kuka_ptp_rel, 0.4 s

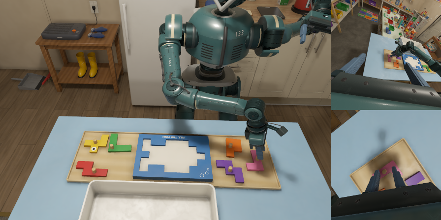R joints 73 -1 -75 70 -112 78 0, 510 131 76, 15 31 -94, 92 -38 2, 34. L joints 104 130 -40 144 -51 70 22, 237 330 385, 84 -23 -50, -17 -97 17, 110. Torso joints 403. Base. Camera 1092 -220 847, -72 -2 -69, -3 100 0

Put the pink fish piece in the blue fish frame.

R: PTP_REL {A1 -2.73, A2 0.41, A3 -1.80, A4 -0.64, A5 -0.56, A6 -3.00, A7 -4.00}
L: PTP_REL {A1 0.01, A2 0.01, A3 0.05, A4 0.03, A5 0.03, A6 0.01, A7 0.02}
